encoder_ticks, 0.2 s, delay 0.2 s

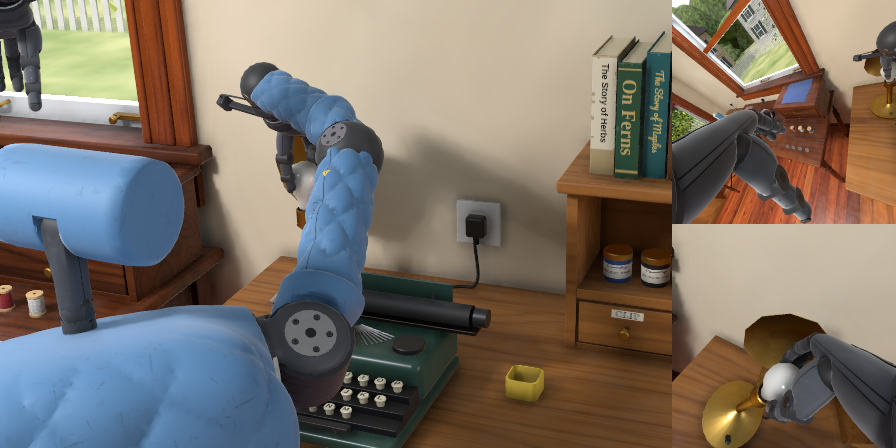R joints -40 147 50 54 90 -79 70, 726 -449 257, 1 1 -100, 56 -83 0, 52, tips 18 15 124, 27 83 125, 6 83 124, -13 42 57. L joints 161 -2 -85 48 -78 107 -128, 498 -12 534, 0 0 -100, -100 0 0, 96, tips 17 13 122, 29 -106 123, 6 -107 125, -18 -107 121. Torso joints 188. Camera -1012 70 911, 88 -29 -38, -34 -94 -6
1589,3723,2615,2658,3073,1151,2842,52,18,15,124,27,83,125,6,83,124,-13,42,57,3877,2029,1086,2591,1157,3260,592,96,17,13,122,29,-106,123,6,-107,125,-18,-107,121,188

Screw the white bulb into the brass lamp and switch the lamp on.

1579,3708,2651,2669,3041,1134,2848,37,17,17,124,27,82,125,6,82,124,-13,42,57,3877,2029,1086,2590,1157,3260,591,96,17,13,122,29,-106,123,6,-107,125,-18,-107,121,188
